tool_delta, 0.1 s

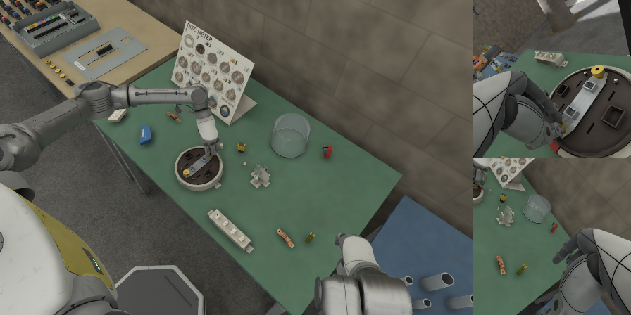R 249 731 167, 0 100 0, 23 0 97, 54, tips 11 2 134, 16 99 135, 7 47 80, -11 43 71. L -107 970 650, 3 100 -5, -37 6 93, 0, tips 18 -44 133, 25 -62 136, 6 -57 132, -11 -56 131. Base. Camera 1044, 0 84 54, 100 -1 0

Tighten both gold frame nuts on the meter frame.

R499503501500500500501t500500500i500500500m500500500r500500499 L501500523500501504500t501482493i498514494m500501500r500500500 B500500500
